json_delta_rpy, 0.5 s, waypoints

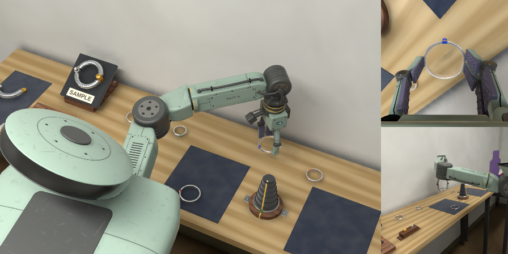R 775 -264 906, 1 0 -100, 81 59 1, 69. Base. Camera -472 -446 2246, 66 23 -72, 31 -95 -2

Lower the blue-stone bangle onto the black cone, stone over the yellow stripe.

{"arm": {"position": {"x": -107.6, "y": -20.4, "z": 76.7}, "rotation": {"roll": -0.2, "pitch": 0.2, "yaw": 26.8}, "grip": 0.50}, "base": {"forward": 0.0, "left": 0.2, "turn_left": 0.0}}
